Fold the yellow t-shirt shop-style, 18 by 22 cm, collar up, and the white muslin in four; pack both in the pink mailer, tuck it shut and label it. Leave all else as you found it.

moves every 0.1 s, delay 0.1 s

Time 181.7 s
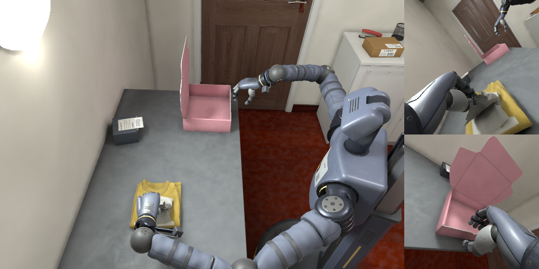C545 R545728533484598506409483537039t515520624i521574625m504574625r487575622l472576609e644708558 L459741399499585553502553415000t514462625i520449626m504451625r487453622l473451609e530727332

L500494507
L501493508
L501492509499500500500
L500492509
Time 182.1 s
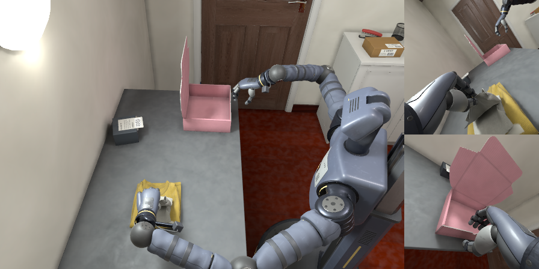C545 R545728533484599506409483537039t515520624i521574625m504574625r487575622l472576609e644708558 L459738402499585552502552415000t514462625i520449626m504451625r487453622l473451609e529726333

L500492511499500500500
L500493512499500500500
L499493512498500500500
L499493513498500500500
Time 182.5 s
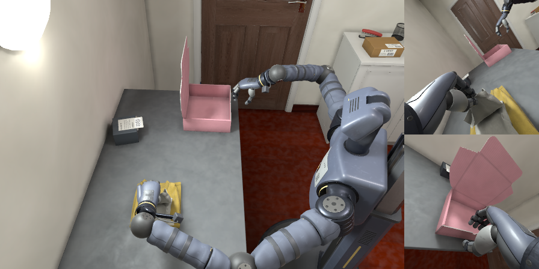C545 R545728533484599506409483537039t515520624i521574625m504574625r487575622l472576609e644708558 L459735407499586551502551414000t514462625i520449626m504451625r487453622l473451609e528725335

L500494514498500500500e496492506
L500496514498500500500
L500496514498500500500
L500497514498500500500
